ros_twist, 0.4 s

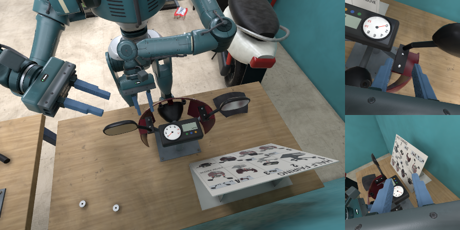R 506 -179 474, 47 78 -41, 86 -51 0, 34. L 428 -83 258, 64 -3 -77, -5 -100 0, 36. Base. Camera 749 -107 786, -44 18 -88, 37 93 1

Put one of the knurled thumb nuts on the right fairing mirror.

right_twist: {linear: {x: 0.000, y: 0.000, z: 0.000}, angular: {x: 0.00, y: 0.00, z: 0.00}}
right_gripper: {position: 0.034}
left_twist: {linear: {x: 0.000, y: 0.000, z: 0.000}, angular: {x: 0.00, y: 0.00, z: 0.00}}
left_gripper: {position: 0.036}
cmd_vel: {linear: {x: -0.011, y: -0.082}, angular: {z: 0.181}}
